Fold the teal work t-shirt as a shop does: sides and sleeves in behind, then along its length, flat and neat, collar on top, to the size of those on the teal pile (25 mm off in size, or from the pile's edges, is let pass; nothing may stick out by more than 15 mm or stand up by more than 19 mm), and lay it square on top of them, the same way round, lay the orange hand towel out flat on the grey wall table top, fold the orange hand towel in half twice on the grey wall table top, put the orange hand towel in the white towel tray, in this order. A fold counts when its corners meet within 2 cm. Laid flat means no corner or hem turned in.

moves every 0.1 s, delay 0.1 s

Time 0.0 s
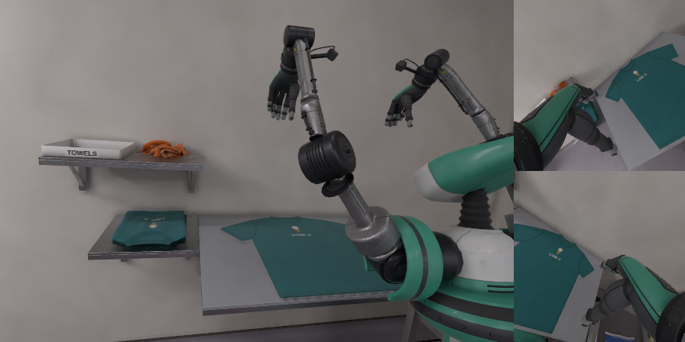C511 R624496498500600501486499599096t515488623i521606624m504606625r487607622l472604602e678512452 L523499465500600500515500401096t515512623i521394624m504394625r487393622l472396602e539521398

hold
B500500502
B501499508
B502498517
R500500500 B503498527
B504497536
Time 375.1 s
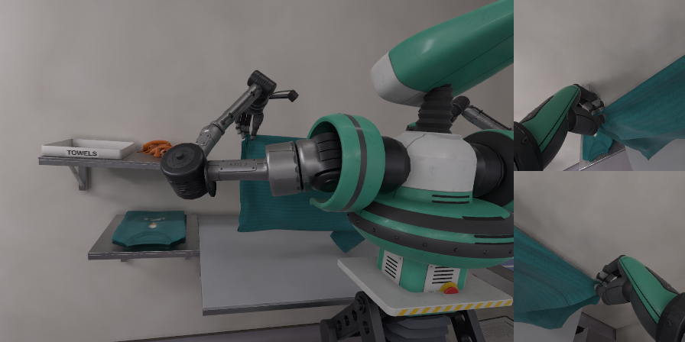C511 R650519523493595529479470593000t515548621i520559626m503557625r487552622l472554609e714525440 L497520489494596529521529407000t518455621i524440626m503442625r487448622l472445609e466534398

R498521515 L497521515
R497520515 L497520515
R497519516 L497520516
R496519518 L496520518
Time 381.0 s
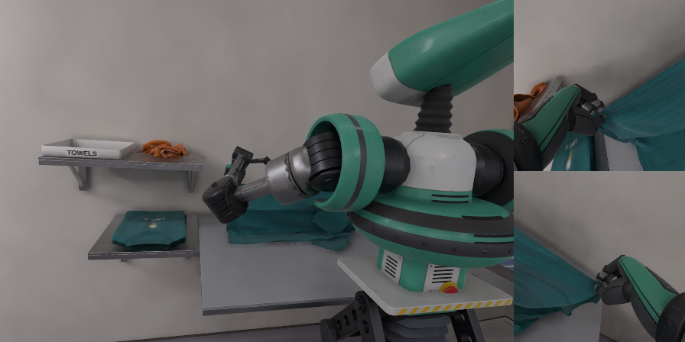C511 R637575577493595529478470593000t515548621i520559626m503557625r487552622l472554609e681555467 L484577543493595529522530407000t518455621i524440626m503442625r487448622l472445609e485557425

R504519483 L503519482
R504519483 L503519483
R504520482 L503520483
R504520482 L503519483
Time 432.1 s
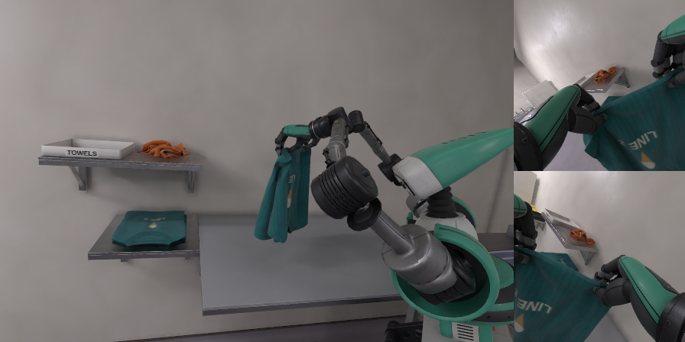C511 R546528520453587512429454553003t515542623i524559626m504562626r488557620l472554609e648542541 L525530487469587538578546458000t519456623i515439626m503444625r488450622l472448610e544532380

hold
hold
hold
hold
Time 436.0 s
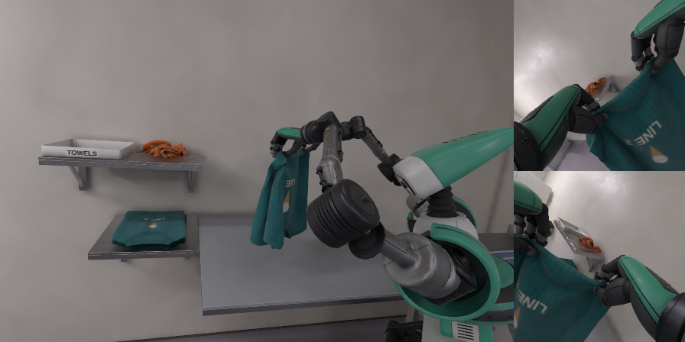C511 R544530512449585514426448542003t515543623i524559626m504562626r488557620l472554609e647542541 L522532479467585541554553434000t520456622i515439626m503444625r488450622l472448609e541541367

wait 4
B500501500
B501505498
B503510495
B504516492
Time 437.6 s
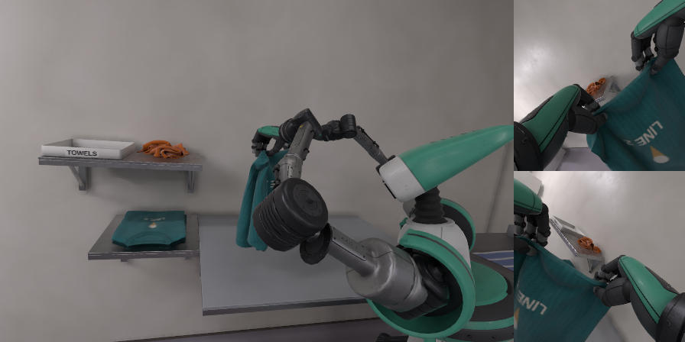C511 R532530503450585519430448549003t515543623i524559626m504562626r488557620l472554609e638542524 L507532473471585544548553430000t521456622i515439626m503444625r488450622l472448609e517540360

B516560470
B517563468
B518566467
B519569466
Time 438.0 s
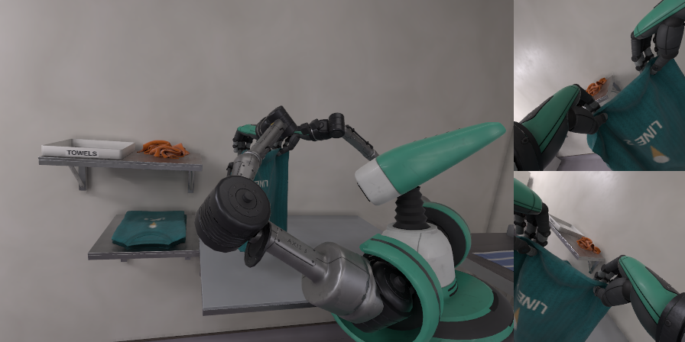C511 R520530496452585523435448555003t514543623i524559626m504562626r488557620l472554609e628542508 L493532468475585546541553426000t521456622i515439626m503445625r488450622l472448609e494540355

Rt505528486 B519571464
B520573463
B520575462
B521576462
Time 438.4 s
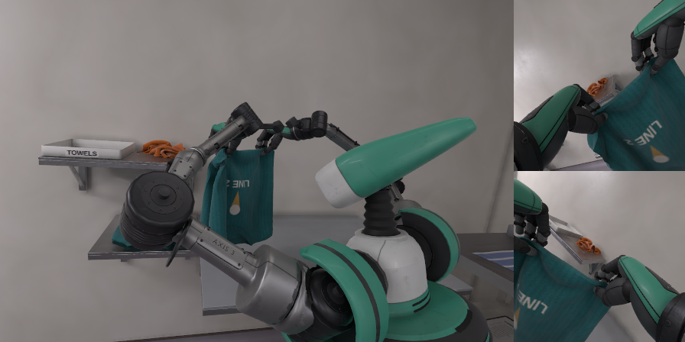C511 R506530490455585528440448561003t514543623i525559626m504562627r488557620l472554609e615542491 L476532464480585549534553422000t521455622i515440626m503445625r488450622l472448609e465541351

B521577462
B522578462
B521578461
B521577461
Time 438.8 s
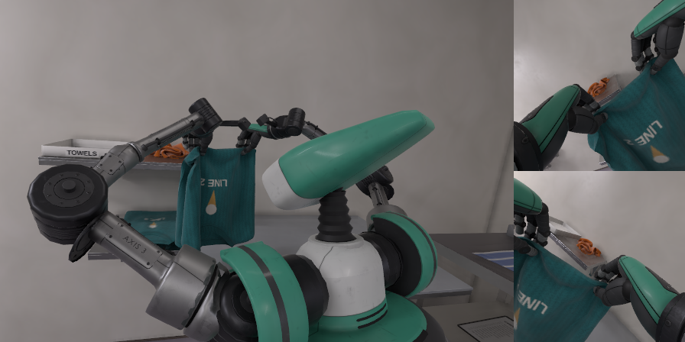C511 R489530484458585533447448567003t514543623i525559626m504562627r488557620l472554609e598542473 L456532461485585551525553419000t522455622i515440626m503445625r488450622l472448609e434540351

B521575462
B521574463
B520573463
B519571464
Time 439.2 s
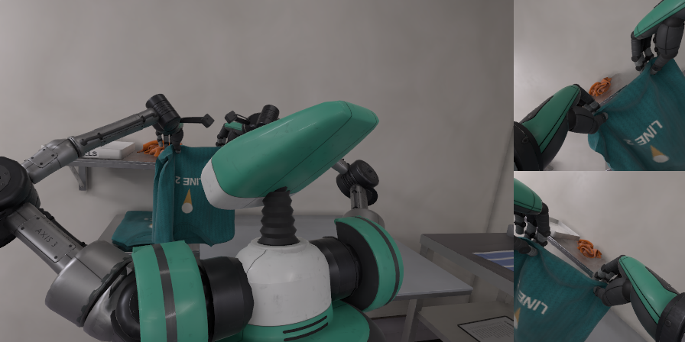C511 R473530480462585537455448572003t514543623i525559626m504562627r488557620l472554609e579542458 L438532461491585552516553417000t522455622i515440626m503445625r488450622l472448610e404540354

B518568466
B518565468
B517562469
B516559470
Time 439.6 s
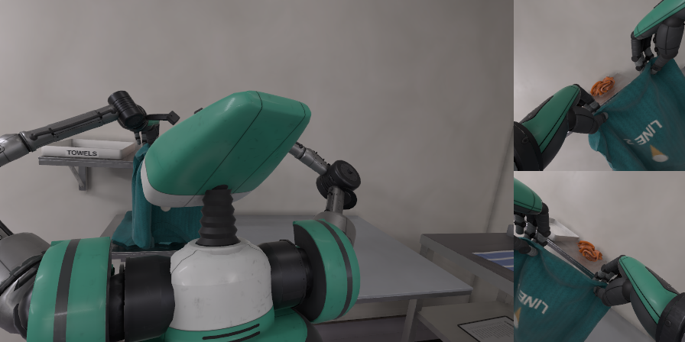C511 R458530478466585541462448576003t513543623i525559626m504562627r488557620l472554609e562542445 L421532463496585553508553415000t522455622i515440626m503445625r488450622l472448610e377541359

B514555472
Lr500501500 B513550475
B512545478
B511541480
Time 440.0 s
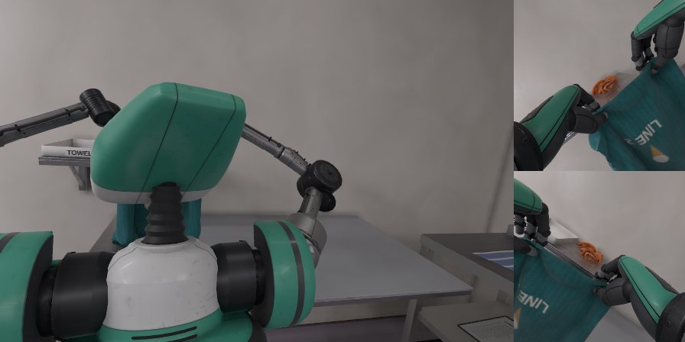C511 R445530477469585543468448579003t513543623i525558626m504562627r488557620l472554609e546542437 L408532465500585553502553415000t523455622i515440626m503446625r488450622l472448609e355541365

B509536482
B508531484
B506526487
B505520490
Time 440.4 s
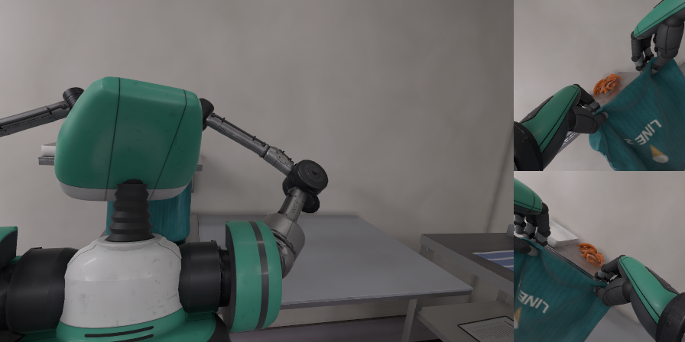C511 R438530478471585545472448581003t513543623i525558626m504562627r488557620l472554609e536542432 L400532467502585553498553415000t523455622i515440626m503446625r488451622l472448610e341541370

B503514493
B502509496
hold
hold
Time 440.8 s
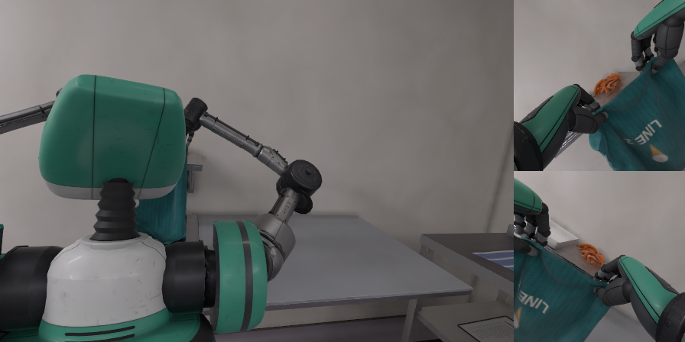C511 R435530478472585545473448581003t513543623i525558626m504562627r488557620l472554609e531542430 L397532468503585553496553415000t523455622i515440626m503446625r488451622l472448610e335541373

hold
hold
hold
hold
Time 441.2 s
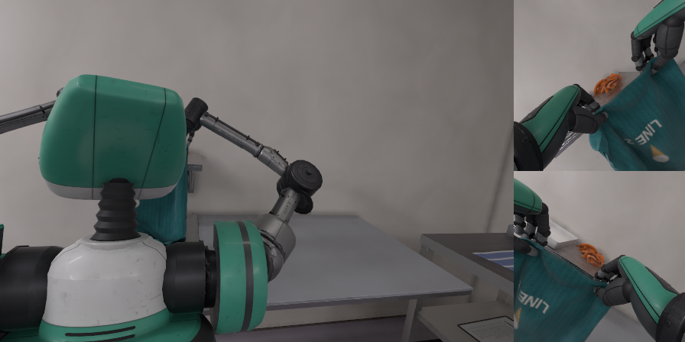C511 R435530478472585545473448581003t513543623i525558626m504562627r488557620l472554609e531542430 L397532468503585553496553415000t523455622i515440626m503446625r488451622l472448609e335541373

hold
hold
hold
hold
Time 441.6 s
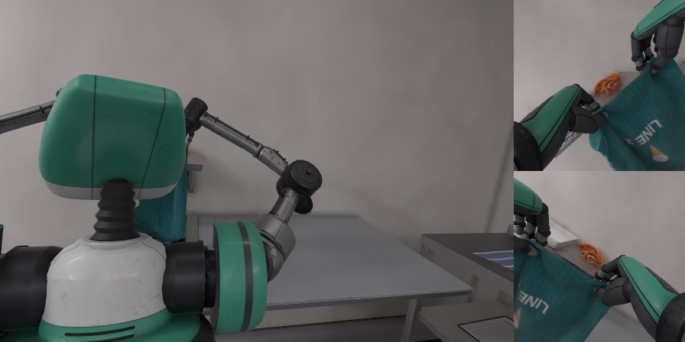C511 R435530478472585545473448581003t513543623i525558626m504562627r488557620l472554609e531542430 L397532468503585553496553415000t523455622i515440626m503446625r488451622l472448609e335541373

hold
hold
hold
hold
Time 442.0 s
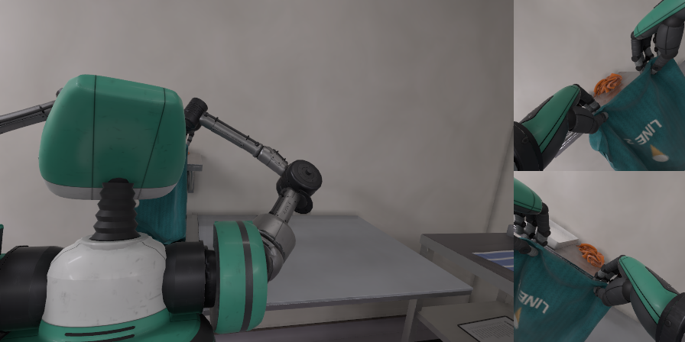C511 R435530478472585545473448581003t513543623i525558626m504562627r488557620l472554609e531542430 L397532468503585553496553415000t523455622i515440626m503446625r488451622l472448609e335541373

hold
hold
hold
hold
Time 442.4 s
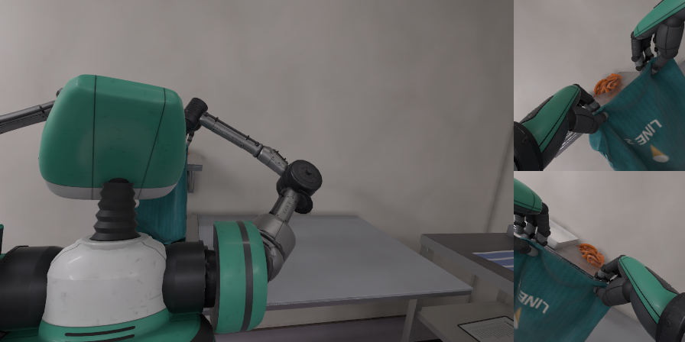C511 R435530478472585545473448581003t513543623i525558626m504562627r488557620l472554609e531542430 L397532468503585553496553415000t523455622i515440626m503446625r488451622l472448609e335541373

hold
R500502500 L500502500
R500505500500499500500 L500505500499500500500
R501510499501499501500 L500510499500499500500
R501514499502500501500 L500515499502499500500
R501521499504501501500 L500521499505499499500
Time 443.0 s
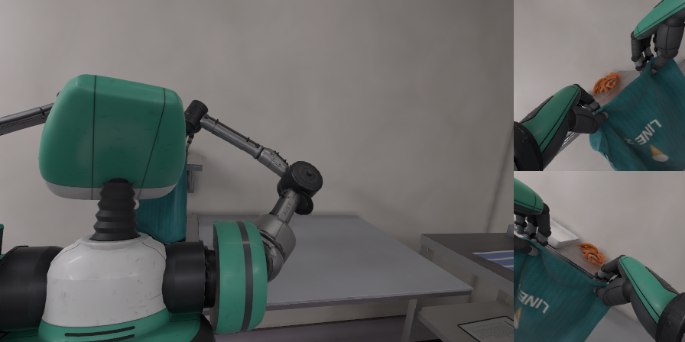C511 R435532478471584545473447581003t513543623i525558626m504562627r488557620l472554609e532544430 L397534468503585552496552415000t523455622i515440626m503446625r488451622l472448610e335541372

R500525499505501502500 L500525500506499499500
R501528499505500502500 L500528500506499499500
R501529499505500502500 L501529499505500499500
R501530500506501502500e511513498 L501529499506500498500e491513493
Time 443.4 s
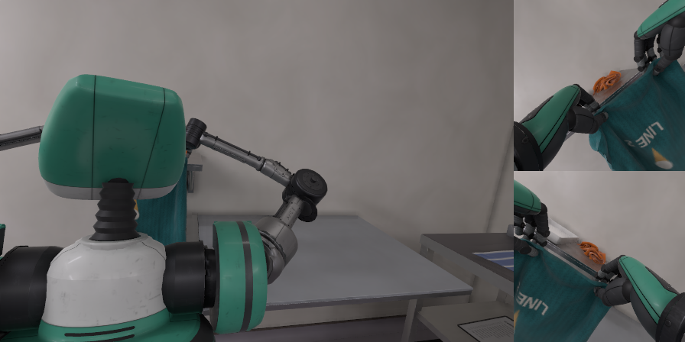C511 R435541478469581551475442577003t513543623i525558626m504563627r488557620l472554609e536549430 L397544468502581558498559419000t523455622i515440626m503446625r488451622l472448609e331547371

R500529499506501502500 L500529499506499498500
R500529499506501502500 L500529499506499499500
R501529499505501502500 L500529499506499499500
R501529499506500502500 L501529499506499499500
